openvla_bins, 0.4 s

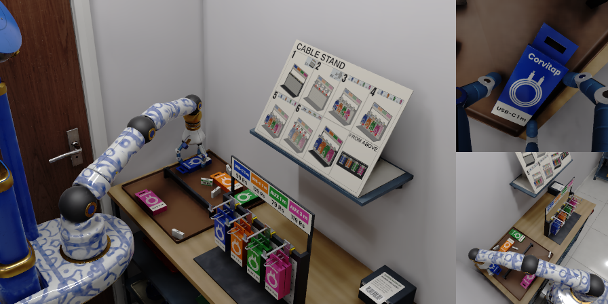R -136 28 2288, 0 84 54, -66 -40 63, 92, tips 0 -54 147, 47 27 146, -46 27 146. Base. Camera 1290, 0 -84 -54

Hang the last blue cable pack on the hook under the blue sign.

130 132 129 128 128 128 164 128 128 128 128 128 128 128 128 128 128 128 128
